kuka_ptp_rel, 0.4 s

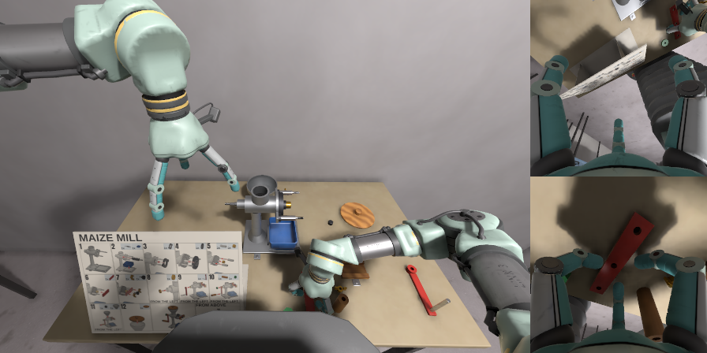R joints 69 35 -110 120 -148 87 -21, 343 -139 790, 0 0 -100, 0 -100 0, 48, tips 0 -32 133, 27 16 133, -28 16 133. L joints 123 37 -97 114 -97 111 -50, 399 148 1199, 0 0 -100, 0 -100 0, 142, tips 0 82 147, 71 -41 147, -71 -41 147. Torso joints 423. Base. Camera 111 1 1468, 76 1 -65, 1 -100 0

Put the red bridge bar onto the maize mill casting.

R: PTP_REL {A1 -0.61, A2 -0.15, A3 -0.15, A4 -0.80, A5 -0.28, A6 -0.59, A7 -0.07}
L: PTP_REL {A1 -0.01, A2 -0.02, A3 -0.02, A4 -0.05, A5 -0.01, A6 0.00, A7 -0.04}
